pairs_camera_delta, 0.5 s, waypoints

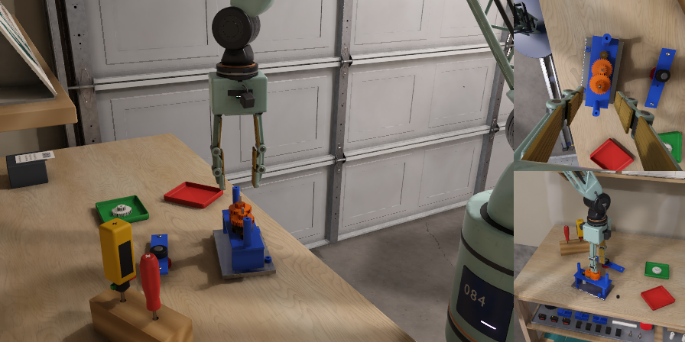R -42 14 1145, 0 92 39, -98 7 -16, 66. Camera 1482, 0 -93 -37

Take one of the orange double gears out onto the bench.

position x=+3 y=+5 z=-12 rotation rx=-1.1 ry=+0.1 rz=-0.4
